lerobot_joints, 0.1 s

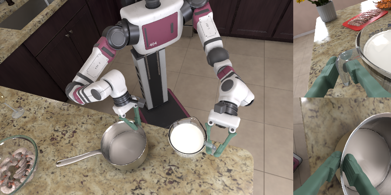R joints 26 63 119 -114 99 10, 430 -295 82, 47 5 -88, 39 -91 15, 2. L joints 69 -2 40 -125 45 -46, 675 -128 172, 59 -75 -30, -79 -62 0, 6. Torso joints 726. Camera 788 -326 739, -57 16 -81, 43 89 -13
{"right_j1.pos": 26.2, "right_j2.pos": 63.4, "right_j3.pos": 119.2, "right_j4.pos": -114.3, "right_j5.pos": 99.4, "right_j6.pos": 9.5, "right_grip.pos": 2, "left_j1.pos": 68.9, "left_j2.pos": -1.6, "left_j3.pos": 40.0, "left_j4.pos": -124.8, "left_j5.pos": 44.7, "left_j6.pos": -46.3, "left_grip.pos": 6, "t1.pos": 726.5}

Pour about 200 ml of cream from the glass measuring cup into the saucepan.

{"right_j1.pos": 28.3, "right_j2.pos": 59.0, "right_j3.pos": 119.0, "right_j4.pos": -113.8, "right_j5.pos": 100.9, "right_j6.pos": 1.6, "right_grip.pos": 0, "left_j1.pos": 68.6, "left_j2.pos": -1.3, "left_j3.pos": 41.0, "left_j4.pos": -124.6, "left_j5.pos": 45.6, "left_j6.pos": -44.9, "left_grip.pos": 0, "t1.pos": 726.8}
